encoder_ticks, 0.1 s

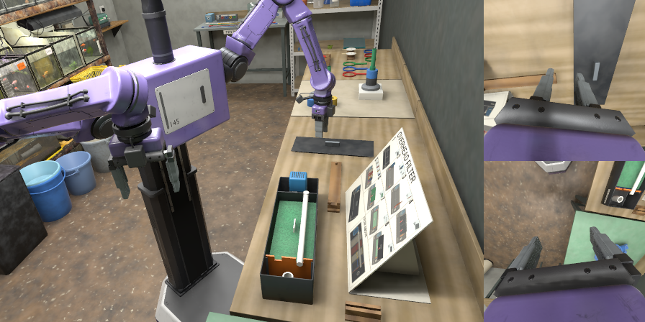R joints 155 71 46 119 74 121 -139, 400 -311 379, 0 0 -100, 64 76 0, 94. L joints 164 37 -42 125 -32 -25 3, 288 489 122, 1 -1 -100, -22 98 -1, 41. Torso joints 835. Base. Camera 975 -567 791, -63 57 -53, 71 70 -10
3815,2851,2573,3399,2885,3429,461,94,3910,2475,1565,3471,1679,1765,2081,41,835,0,0,2048

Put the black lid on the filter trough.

3815,2850,2573,3398,2885,3430,461,94,3903,2533,1472,3388,1770,1775,2003,41,834,0,0,2048
